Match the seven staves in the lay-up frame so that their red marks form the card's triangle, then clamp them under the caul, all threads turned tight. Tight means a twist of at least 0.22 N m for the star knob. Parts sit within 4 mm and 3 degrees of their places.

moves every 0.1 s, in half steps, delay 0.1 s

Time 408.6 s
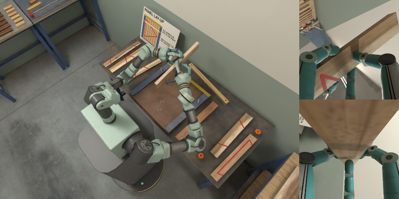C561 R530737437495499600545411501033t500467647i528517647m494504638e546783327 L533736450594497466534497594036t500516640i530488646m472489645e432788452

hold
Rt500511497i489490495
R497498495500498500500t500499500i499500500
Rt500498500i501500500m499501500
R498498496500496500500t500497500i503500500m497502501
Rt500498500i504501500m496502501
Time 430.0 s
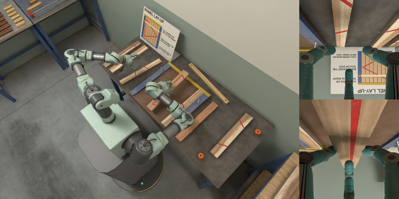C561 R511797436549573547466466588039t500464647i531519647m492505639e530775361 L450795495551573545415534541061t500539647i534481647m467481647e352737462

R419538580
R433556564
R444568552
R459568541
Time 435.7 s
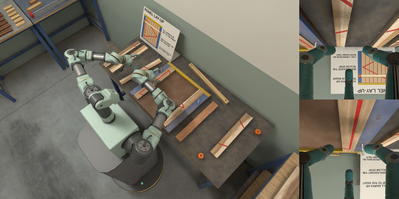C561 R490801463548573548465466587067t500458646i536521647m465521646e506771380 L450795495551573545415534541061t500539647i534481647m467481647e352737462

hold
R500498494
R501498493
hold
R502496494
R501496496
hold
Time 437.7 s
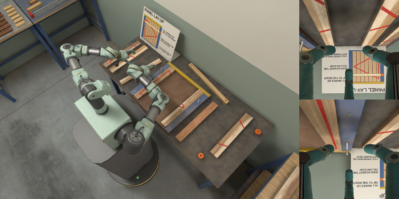C561 R481801474548573549465465587067t500458646i536521647m465521646e496771392 L441794507551573545415533542061t500539647i534481647m467481647e341737475

hold
hold
hold
hold
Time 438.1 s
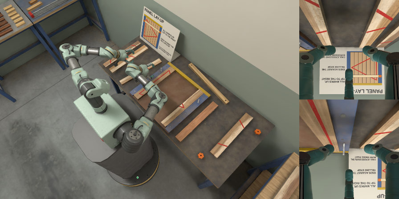C561 R479801476548573548465466587067t500458646i536521647m465521646e495771393 L439795509551573545415534541061t500539647i534481647m467481647e341737475

hold
hold
hold
hold
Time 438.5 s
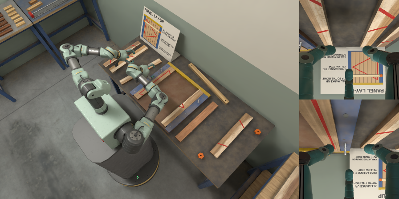C561 R480801475548573548465466587067t500458646i536521647m465521646e495771393 L440795508551573545415534541061t500539647i534481647m467481647e341737475

R531494455 L488510538495500506500t500501500m499500500
R564492415500502500500 L478524577488500514500
R593492382e601544418 L468534613483500520500
R604490370e607540405 L465536624480502523500
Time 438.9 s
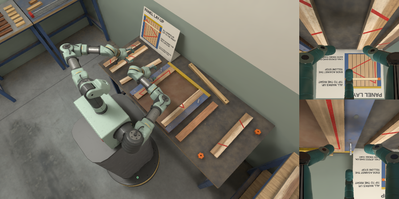C561 R485801468548573548465466587067t500458646i536521647m465521646e499773390 L437798515548577542414532540062t500539647i534481647m467481647e341737475

R605490366500502500500e605532398 L463534630480502523500
R605488366e601524392 L462532631480500523500
R605488366500504500500e598516386 L463532627483500520500
R605488366 L464532620484500518500
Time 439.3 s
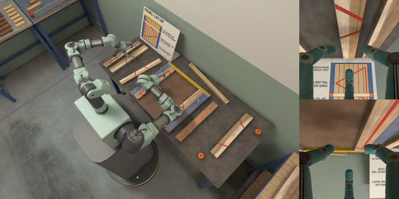C561 R503800446548573548466465587067t500458646i536521647m465521646e520780370 L431805538537587532410525537062t500539647i534481647m466481647e351738480

R608490366 L465536610488500516500
R609490367498504499500 L469538598491500513500
R611490368 L477528568495500509500
R611490371 L487516536
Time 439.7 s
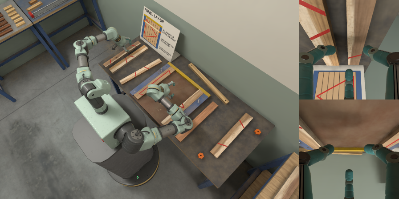C561 R520799426549573547467465588067t500458646i536521647m465521646e534780348 L426811554530592525409520536062t500539647i534481647m466481647e364741485

R611488374
R612488375500502500500
R615488378
R616490381500504500500
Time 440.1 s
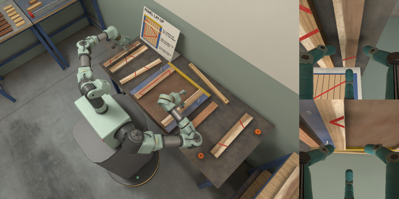C561 R537797406549574546468466588067t500458646i536521647m465521646e543776322 L425812556530592525409520536062t500539647i534481647m466481647e366742486

R616490383
R610490384
R600490383
R590488382501502498500
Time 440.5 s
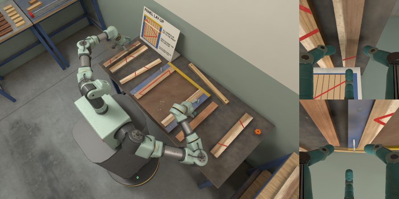C561 R555796389550574546469466589067t500458646i536521647m465521646e544769295 L425812556530592525409520536062t500539647i534481647m466481647e366742486

R580490381
R573490381
R567490381
R563490380
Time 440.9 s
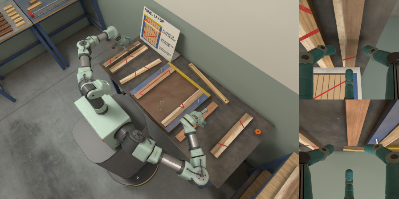C561 R567795370551573545470466589067t500458646i536521647m465521646e539758273 L425812556530592526409520536062t500539647i534481647m466481647e366742486

R559490381
R557492387
R541492417
hold
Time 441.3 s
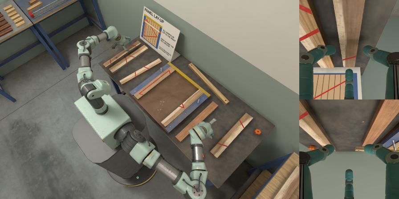C561 R575794355551573545470466589067t500458646i536521647m465521646e533747260 L425812556530592526409520536062t500539647i534481647m466481647e366742486

hold
R500498494500502500500
hold
hold
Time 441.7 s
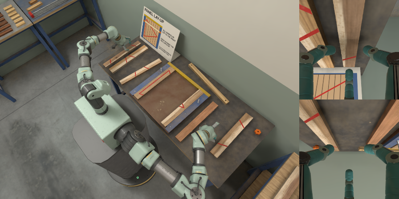C561 R577794351551573545470466589067t500458646i536521647m465521646e530742256 L425812556530592526409520536062t500539647i534481647m466481647e366742486

hold
R500498497
hold
L500496497
R498498499
hold
L500496497
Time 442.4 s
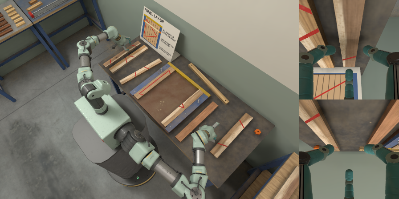C561 R577794351551573545471466589067t500458646i536521647m465521646e530742256 L425812556530592526409520536062t500539647i534481647m466481647e366742486

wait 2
L500518497
L500538497
L500550497
L498546499
